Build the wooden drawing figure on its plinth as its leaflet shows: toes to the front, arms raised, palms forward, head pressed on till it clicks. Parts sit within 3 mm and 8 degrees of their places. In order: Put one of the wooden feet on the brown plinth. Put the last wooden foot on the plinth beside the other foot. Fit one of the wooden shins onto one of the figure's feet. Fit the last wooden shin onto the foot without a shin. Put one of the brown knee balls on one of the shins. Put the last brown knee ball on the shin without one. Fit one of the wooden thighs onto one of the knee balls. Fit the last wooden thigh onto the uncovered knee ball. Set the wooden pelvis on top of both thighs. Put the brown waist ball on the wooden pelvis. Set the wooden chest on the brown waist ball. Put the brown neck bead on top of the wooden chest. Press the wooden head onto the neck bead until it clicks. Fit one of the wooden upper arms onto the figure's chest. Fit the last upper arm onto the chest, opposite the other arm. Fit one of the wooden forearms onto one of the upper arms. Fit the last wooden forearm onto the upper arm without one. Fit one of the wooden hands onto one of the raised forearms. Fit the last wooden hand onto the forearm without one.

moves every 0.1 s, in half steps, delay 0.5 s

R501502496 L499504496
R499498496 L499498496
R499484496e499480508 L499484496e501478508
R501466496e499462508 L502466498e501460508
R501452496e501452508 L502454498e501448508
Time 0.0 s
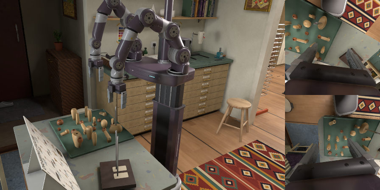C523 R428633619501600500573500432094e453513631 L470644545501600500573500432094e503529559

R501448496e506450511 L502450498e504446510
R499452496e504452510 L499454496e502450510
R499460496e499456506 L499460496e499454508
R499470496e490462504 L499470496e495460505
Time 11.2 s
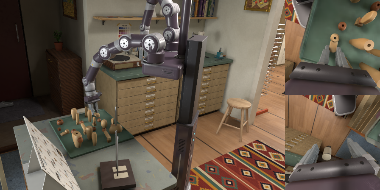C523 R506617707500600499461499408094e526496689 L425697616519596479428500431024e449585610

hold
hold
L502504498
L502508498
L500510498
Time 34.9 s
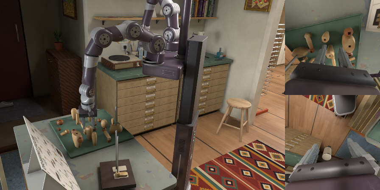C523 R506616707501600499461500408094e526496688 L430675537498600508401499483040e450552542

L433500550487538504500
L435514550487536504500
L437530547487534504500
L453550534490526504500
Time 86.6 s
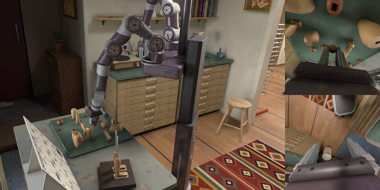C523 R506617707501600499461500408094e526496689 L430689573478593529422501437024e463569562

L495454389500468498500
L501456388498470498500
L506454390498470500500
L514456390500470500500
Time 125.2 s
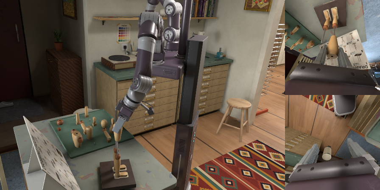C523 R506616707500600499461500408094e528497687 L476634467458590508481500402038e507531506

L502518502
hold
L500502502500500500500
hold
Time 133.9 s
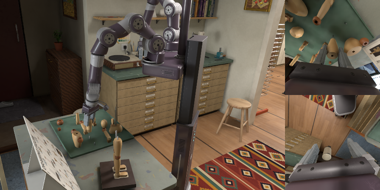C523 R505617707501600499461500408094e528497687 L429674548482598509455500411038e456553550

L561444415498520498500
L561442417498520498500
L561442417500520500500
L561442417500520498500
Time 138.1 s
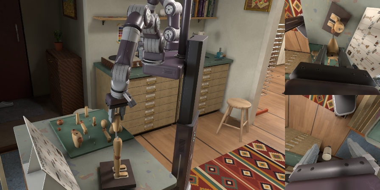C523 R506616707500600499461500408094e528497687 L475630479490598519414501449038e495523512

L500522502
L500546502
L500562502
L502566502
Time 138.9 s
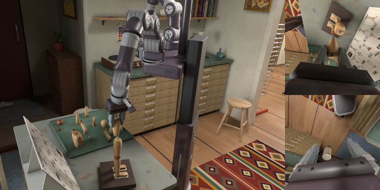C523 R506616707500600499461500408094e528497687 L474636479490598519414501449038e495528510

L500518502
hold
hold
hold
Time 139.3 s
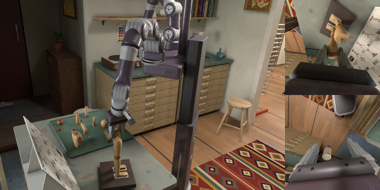C523 R506616707500600499461500408094e528497687 L475651479490598519414501449038e494538507

L502504502500500500510
L502504502500500500508
hold
L500500502
hold
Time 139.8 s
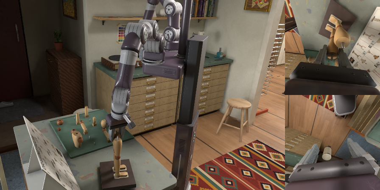C523 R506616707500600499461500408094e528497687 L474654479490598518414501449038e493541506

hold
hold
hold
L500476502
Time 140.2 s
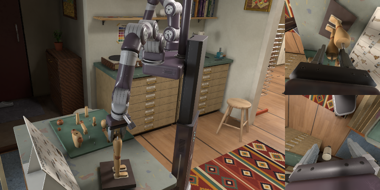C523 R506616707500600499461500408094e528497687 L475654479490598519414501449046e493542506

L501448504
L496428511498494498500
L489422520497488496500
L479424534497478494500
L471430545495468493476
L466438550494464491500
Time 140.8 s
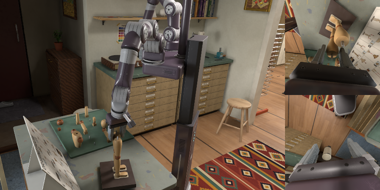C523 R506616707501600499461500408094e528497687 L474651479490598518414501449046e493540506

L466446552494462491500
L470454552495460493500
L472458549495460497500
L475462547496460499500
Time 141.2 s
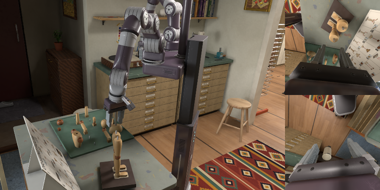C523 R506616707500600499461500408094e528497687 L472635483491599514421501439046e493526513

L477468546496460501500
L479472544496460503500
L481474542497460505500
L484478537495460507500
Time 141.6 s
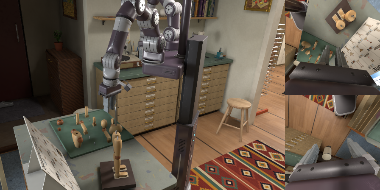C523 R506616707501600499461500408094e528497687 L465625492493600508438502422022e489513524

L486482537495460509500
L490484534495462509500
L491486532496462511500
L491490532496462511500
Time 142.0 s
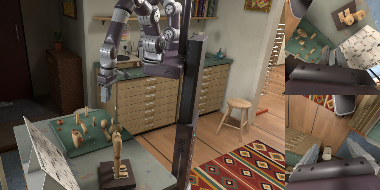C523 R506616707501600499461500408094e528497687 L460618502492600501463499407022e488505534

L493492532496462511500
L493494532496462511500
L495496531498462513500
L494498527498466513500
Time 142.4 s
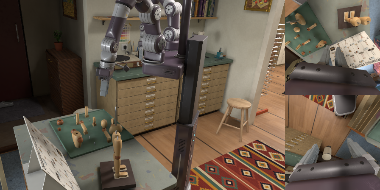C523 R506617707501600499461500408094e528497687 L457613510487599493495493400022e489500542

L498500525499470508500
Re500498498 L498500525499472508500e504496524
L496502527500468510500
L497506533500462510500
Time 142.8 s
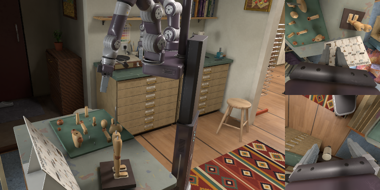C523 R506617707501600499461500408094e528497687 L455612516482597485524490403022e490496549

L500508536500460510500
L504512536500460512500
L506514535502460514500e517514528
Re500498498 L504518534504462511500e494498511
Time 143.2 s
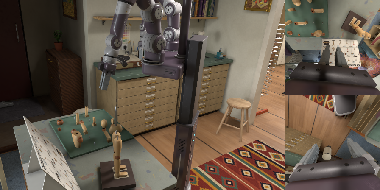C523 R506617707501600499461500408094e528497687 L455611521479596480545492411022e490495553

L503520532506462511500e487494506
L505524532506460511500e487502508
L508524533504460511500e486502511
L508526537506460511500e484506511
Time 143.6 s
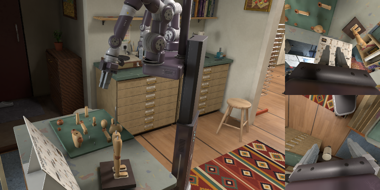C523 R506617707500600499461500408094e528497687 L454612528478594473569495427022e499502564

L511528539506460509500e484510513
Re503500495 L513532538507460507500e484516513
Re502498498 L513536538509460505500e482520513
Re498498500 L513540540509460505500e480522514
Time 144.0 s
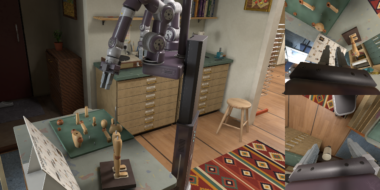C523 R506617707501600499461500408094e528497687 L455616534479593469586503449022e498502567

L516544544511460502500
L516546546510462500500
L518550548512462498500
L521554549513462496500
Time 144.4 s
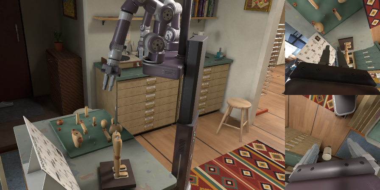C523 R506617707500600499461500408094e528497687 L457622542483593467597510476022e494505569

L523558549515464493500
L523564551517464493500
L521578549517466493500
L518588544515470493500
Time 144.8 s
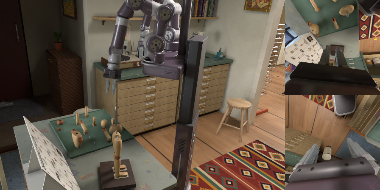C523 R506616707500600499461500408094e528497687 L460631551491595469599511505022e489510572

L513588530511480496500
L507576517508488499500
L503552508
L502528502
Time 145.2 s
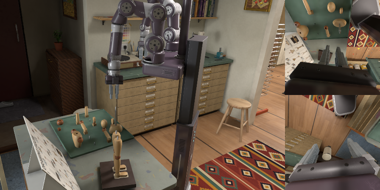C523 R506617707500600499461500408094e528497687 L464643562503597477595504532022e479518575

L502514500
L502510500
L500508500
L500506498
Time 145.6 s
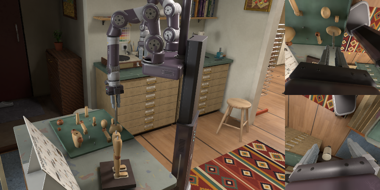C523 R506617707500600499461499408094e528497687 L466658567509598484589499545022e471534577

hold
hold
L502502500
hold
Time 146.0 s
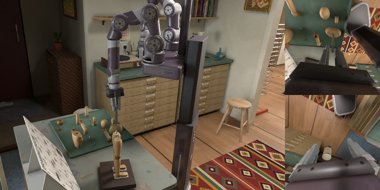C523 R506617707500600499461499408094e528497687 L467663568509598485589499545022e471538577

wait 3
L502504498
hold
hold
L502518500
L502536502
L502546502
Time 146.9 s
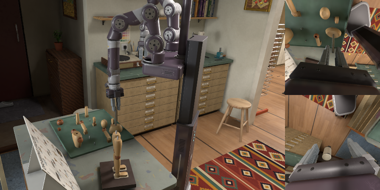C523 R506617707501600499461500408094e528497687 L466663568509598485589499545022e471538576

L500544502
L500536502
L500524500
L500512500
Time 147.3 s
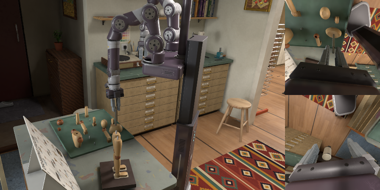C523 R506617707500600499461500408094e528497687 L466665567509598485589499545022e471540576

hold
L502502500
L502502500500500500478
hold
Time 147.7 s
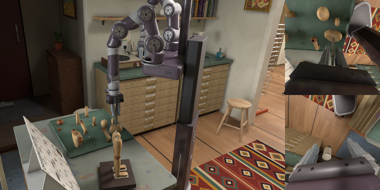C523 R506617707500600499461500408094e528497687 L466673568509598485589498545022e470548577

hold
hold
hold
L502494500500500502500
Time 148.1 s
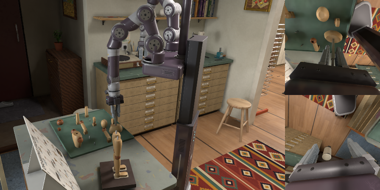C523 R506617707500600499461500408094e528497687 L466675568509598485589499545022e471550577

L502486500
L504474499
L504464497
L502462498
L502468500
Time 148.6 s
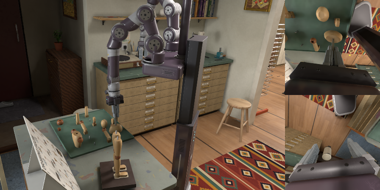C523 R506617707501600499461500408094e528497687 L466675568509598485589499545008e471550577

L502480500
L502492500
L502498500
hold
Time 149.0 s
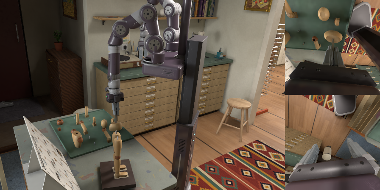C523 R506617707501600499461500408094e528497687 L466669568508599485589500545008e472544577

hold
hold
L502476500
L502448498
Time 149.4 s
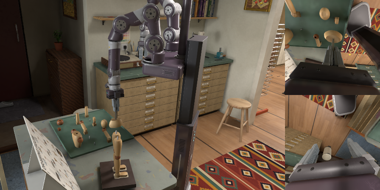C523 R506617707501600499461500408094e528497687 L466664568508599485589499545008e473540577

Re504498497 L498420488500506500500e525422492
L496406476500512500500
L493400461500520500500
L491404447498528498500
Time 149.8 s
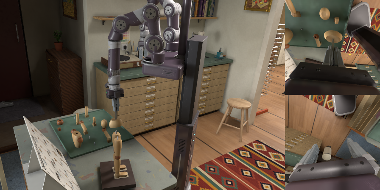C523 R506617707501600499461500408094e528497687 L466664568508599485589499545008e472539577

L488408439498532498500
L483410436498534498500
L484410432498536498500
L488412429498538500500
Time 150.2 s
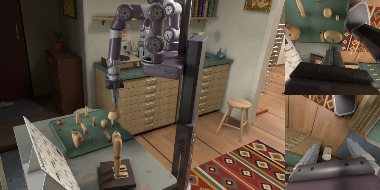C523 R506617707501600499461500408094e528497687 L466649566507599485591500541008e477525575

L490416427498540500500
L491420424498540498500
L493426424498540498500
L493432424498540500500
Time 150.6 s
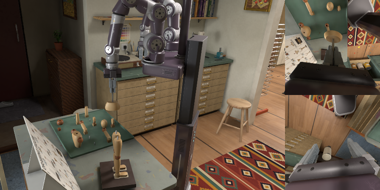C523 R506617707501600499461499408094e528497687 L462627553503599484599500517008e482507569

L497442423498538500500
L499450423498538500500
L503460422498540500500
L505470422498540500500
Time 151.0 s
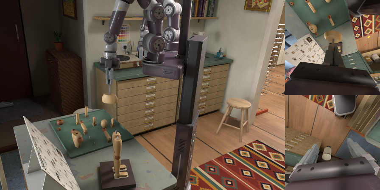C523 R506617707500600499461499408094e528497687 L460609538499599484599500489008e490494564

L509480421496540501500
L513488423496540501500
L518498424498540498500
L520508426498540498500
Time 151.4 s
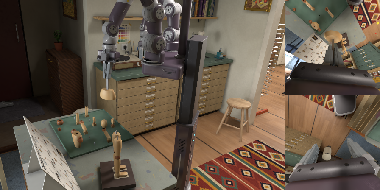C523 R506617707500600499461499408094e528497687 L459599525494599485594500465008e497489561

L522516427498540500500
L524522427498538500500
L528526428498538500500
L533532430498540500500
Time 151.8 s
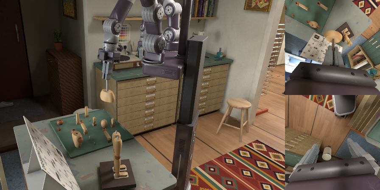C523 R506617707500600499461499408094e528497687 L461594507489599488578501437008e499489555

L535538431498540500500
L536542435498538500500
L531544442498532500500
L526544453498526498500
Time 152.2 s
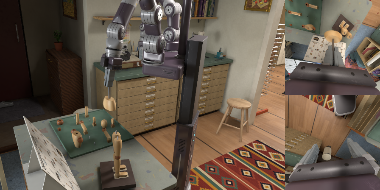C523 R506616707500600499461499408094e528497687 L465597492486599491557501418008e498494544

L518536473498516498500
L509524490498508500500
L502514500
L502510502
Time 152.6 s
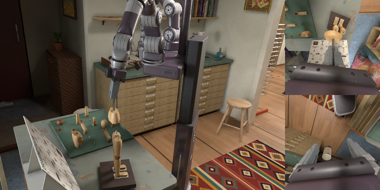C523 R506616707500600499461499408094e528497687 L472605478483599496532502405008e499501530

hold
L502504500
hold
hold
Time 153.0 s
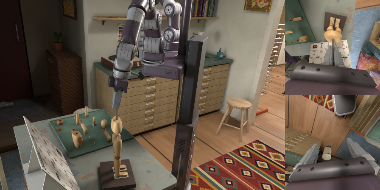C523 R506616707500600499461500408094e528497687 L474612473483599497523501403008e500508523

hold
hold
hold
hold
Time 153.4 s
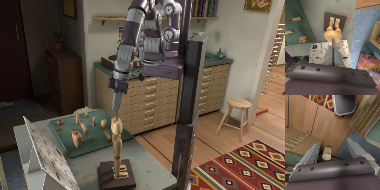C523 R506616707500600499461500408094e528497687 L474613473483599497523501403008e500509522

hold
L501500504
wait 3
L500502502
L502506500
L502510500
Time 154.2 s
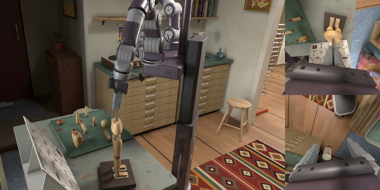C523 R506616707500600499461500408094e528497687 L474613473483599497523501403008e500509522

L504510499500502500500
L502510500
L502510500
L500510502
L502510502
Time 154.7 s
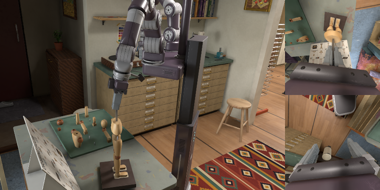C523 R506616707500600499461500408094e528497687 L474614473483599497523501403008e499509522

L503510504
L502510502
L500510502
L500512502
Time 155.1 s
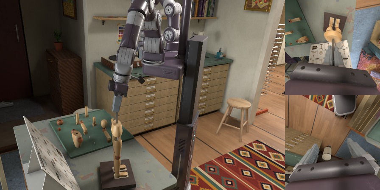C523 R506616707500600499461500408094e528497687 L475616472483599497522501402008e499510521

L500512502
L501512504
L501508504
hold
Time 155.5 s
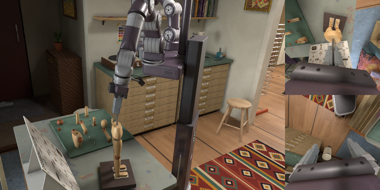C523 R506616707500600499461500408094e528497687 L475618472483599497522501402008e499512520

hold
L502502502500500500510
L502502502500500500507
L500502502
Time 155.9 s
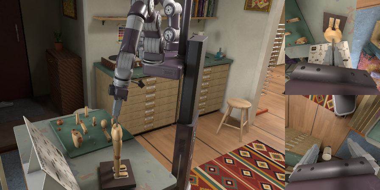C523 R506616707500600499461500408094e528497687 L475620472483599497522501402008e499513519

hold
hold
hold
L521488507
